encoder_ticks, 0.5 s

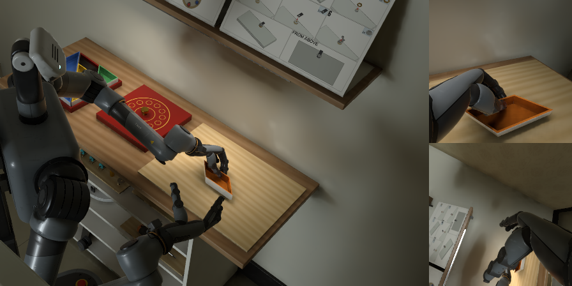R joints -30 17 54 140 -77 62 -114, 354 -317 406, 53 84 13, 82 -48 -31, 96, tips 17 -13 122, 29 106 123, 6 107 125, -18 107 121. L joints 44 38 -71 94 8 -53 121, 637 13 38, 22 -50 -84, -91 -42 1, 1, tips 17 -39 124, 24 -56 125, 6 -57 124, -13 -40 67. Torso joints 661. Base. Camera -78 -1035 1399, 39 61 -69, 89 -44 12
1710,2247,2660,3640,1172,2752,756,96,17,-13,122,29,106,123,6,107,125,-18,107,121,2547,2483,1244,3117,2141,1441,3428,1,17,-39,124,24,-56,125,6,-57,124,-13,-40,67,661,0,0,2048

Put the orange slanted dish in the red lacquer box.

1711,2250,2662,3640,1173,2752,759,96,17,-13,122,29,106,124,6,107,125,-18,107,121,2577,2508,1263,3188,2183,1358,3435,0,21,-71,107,23,-37,116,6,-40,116,-13,-40,62,660,0,0,2048
